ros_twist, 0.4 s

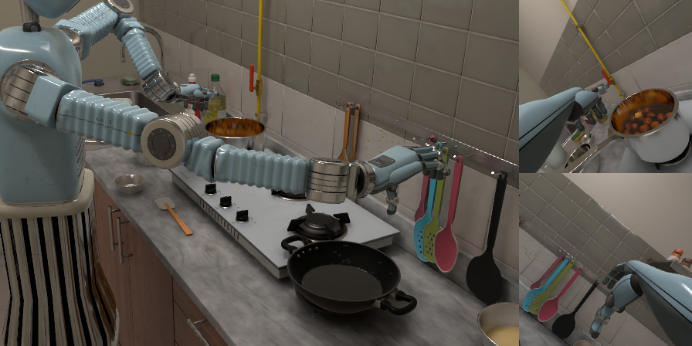R 752 -391 300, 45 22 -87, 78 37 50, 95, tips 16 34 126, 25 145 127, 6 145 127, -11 145 122, -28 148 106. L 402 428 198, 22 15 -96, -45 -86 -23, 0, tips 66 -134 68, 24 -124 113, 5 -130 120, -14 -121 115, -34 -106 98. Camera 283 -1386 779, 16 91 -39, 99 -16 3

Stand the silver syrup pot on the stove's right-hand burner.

right_twist: {linear: {x: -0.001, y: 0.001, z: 0.001}, angular: {x: 0.00, y: 0.00, z: 0.00}}
right_gripper: {position: 0.094}
right_thumb: {thumb_x: 0.000, thumb_y: 0.000, thumb_z: 0.000}
right_index: {index_x: 0.000, index_y: 0.000, index_z: 0.000}
right_middle: {middle_x: 0.000, middle_y: 0.000, middle_z: 0.000}
right_ring: {ring_x: 0.000, ring_y: 0.000, ring_z: 0.000}
right_little: {little_x: 0.000, little_y: 0.000, little_z: 0.000}
left_twist: {linear: {x: -0.093, y: 0.169, z: -0.052}, angular: {x: 0.02, y: -0.08, z: 0.17}}
left_gripper: {position: 0.000}
left_thumb: {thumb_x: 0.000, thumb_y: 0.000, thumb_z: 0.000}
left_index: {index_x: 0.000, index_y: 0.000, index_z: 0.000}
left_middle: {middle_x: 0.000, middle_y: 0.000, middle_z: 0.000}
left_ring: {ring_x: 0.000, ring_y: 0.000, ring_z: 0.000}
left_little: {little_x: 0.000, little_y: 0.000, little_z: 0.000}
